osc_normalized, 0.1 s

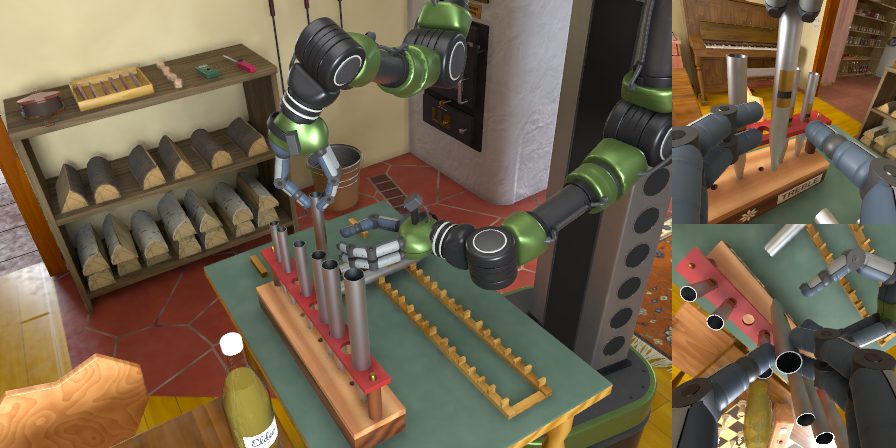R 579 98 284, -9 6 -99, -89 45 11, 8, tips 0 -14 145, 12 12 146, -12 12 146. L 533 115 196, 90 -42 -8, -42 -91 3, 32, tips 0 25 145, 12 -24 147, -12 -24 147. Base. Camera 781 863 767, -24 -79 -56, -93 35 -8

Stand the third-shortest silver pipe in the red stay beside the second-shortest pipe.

[0.022, -0.007, 0.051, -0.001, -0.003, 0.105, 1.00, 0.000, 0.010, -0.006, 0.000, -0.009, -0.003, 0.000, -0.009, -0.003, -0.049, -0.015, -0.013, 0.016, 0.139, -0.036, 0.49, 0.000, 0.000, 0.000, 0.000, 0.000, 0.000, 0.000, 0.000, 0.000, 0.000, 0.000, 0.000]
